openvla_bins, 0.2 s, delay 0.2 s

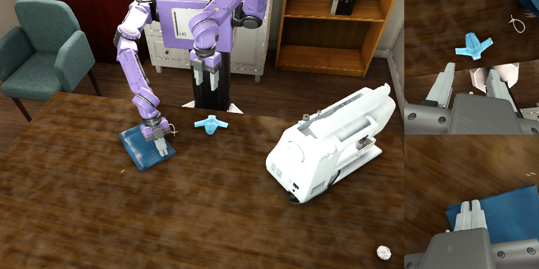R -147 64 1158, 23 86 45, -89 37 -25, 4. L 16 -180 1079, 6 68 73, -83 -37 41, 52. Camera 923, -7 -67 -74

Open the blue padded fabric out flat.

109 119 107 117 130 137 15 110 138 138 120 124 132 140
